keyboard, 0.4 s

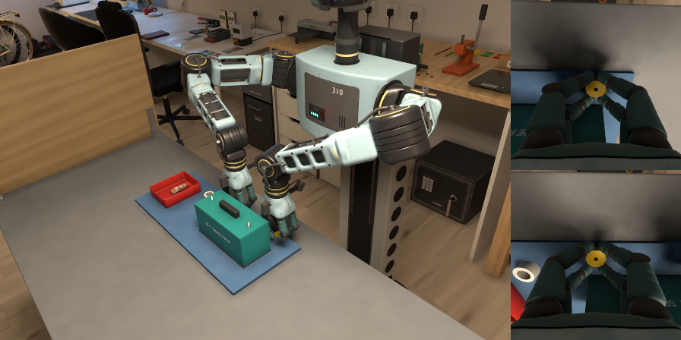R -103 724 956, 0 100 -1, 65 0 -76, 6, tips 19 -10 131, 19 12 131, -19 11 131, -19 -12 131. L 5 724 824, 0 100 0, 65 0 -76, 3, tips 19 9 130, 19 -10 130, -19 -9 130, -19 10 130. Base. Camera 753, -4 53 84, 100 8 0

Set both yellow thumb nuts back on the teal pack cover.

R> r18 x6 thumb 0 10 -5 index 0 -15 -8 middle 0 -14 -8 ring 0 15 -8 L> r17 x3 thumb 0 -3 -1 index 0 4 -2 middle 0 4 -2 ring 0 -4 -2
